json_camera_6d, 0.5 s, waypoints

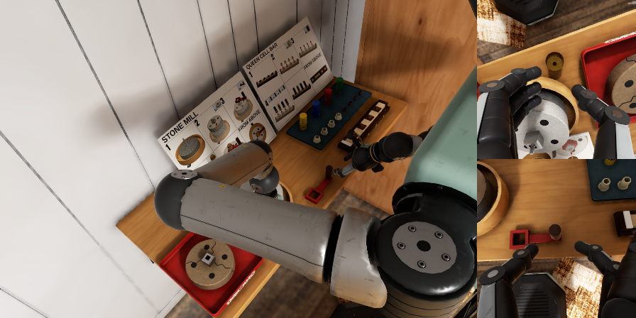R 340 19 1172, -38 23 90, 64 -63 44, 50, tips 0 -35 145, 23 101 131, 0 33 146, -23 99 133. L 93 200 1057, 13 66 74, -89 40 -20, 41, tips 0 30 145, 23 -29 146, 0 -29 147, -23 -29 147. Base. Camera 1038, -13 -66 -74
{"right": {"position": [0.340, 0.019, 1.172], "rotation": [-0.665, -0.741, -0.094, 0.642, -0.631, 0.436], "gripper": 0.050, "thumb": [0.000, -0.035, 0.145], "index": [0.023, 0.101, 0.131], "middle": [0.000, 0.033, 0.146], "ring": [-0.023, 0.099, 0.133]}, "left": {"position": [0.093, 0.200, 1.057], "rotation": [0.430, 0.638, -0.639, -0.893, 0.404, -0.197], "gripper": 0.041, "thumb": [0.000, 0.030, 0.145], "index": [0.023, -0.029, 0.146], "middle": [0.000, -0.029, 0.147], "ring": [-0.023, -0.029, 0.147]}, "base": [0.000, 0.000, 0.000]}

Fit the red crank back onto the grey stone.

{"right": {"position": [0.340, 0.019, 1.172], "rotation": [-0.665, -0.740, -0.095, 0.641, -0.632, 0.436], "gripper": 0.049, "thumb": [0.000, -0.035, 0.145], "index": [0.023, 0.103, 0.129], "middle": [0.000, 0.033, 0.146], "ring": [-0.023, 0.102, 0.129]}, "left": {"position": [0.106, 0.230, 1.080], "rotation": [0.292, 0.693, -0.659, -0.948, 0.301, -0.103], "gripper": 0.041, "thumb": [0.000, 0.031, 0.145], "index": [0.023, -0.029, 0.147], "middle": [0.000, -0.029, 0.147], "ring": [-0.023, -0.029, 0.147]}, "base": [0.000, 0.000, 0.000]}
